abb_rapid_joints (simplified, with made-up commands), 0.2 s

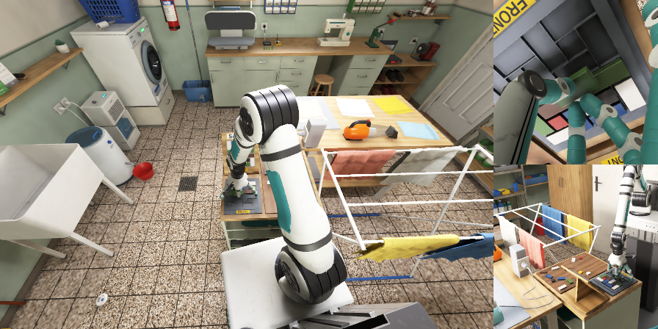R joints -12 38 118 0 24 22, 500 94 61, 0 0 -100, 99 -17 0, 11, tips 0 -14 146, 89 -29 145, 7 11 145, -7 11 145, -89 -29 144. Torso joints 804. Base. Camera 16 170 885, 61 -15 -78, -24 -97 0
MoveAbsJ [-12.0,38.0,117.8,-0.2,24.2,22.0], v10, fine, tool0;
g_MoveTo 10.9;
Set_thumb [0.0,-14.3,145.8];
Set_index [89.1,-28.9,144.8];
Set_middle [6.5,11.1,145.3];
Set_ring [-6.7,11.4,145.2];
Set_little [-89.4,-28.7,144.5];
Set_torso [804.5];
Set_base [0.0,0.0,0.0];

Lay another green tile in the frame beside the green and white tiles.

MoveAbsJ [-13.1,39.1,117.9,-0.6,22.9,25.0], v80, fine, tool0;
g_MoveTo 0.0;
Set_thumb [0.0,-2.2,138.7];
Set_index [89.1,-29.0,144.7];
Set_middle [1.8,2.4,139.7];
Set_ring [-2.0,2.5,139.4];
Set_little [-89.1,-28.5,144.6];
Set_base [-0.2,0.1,0.0];
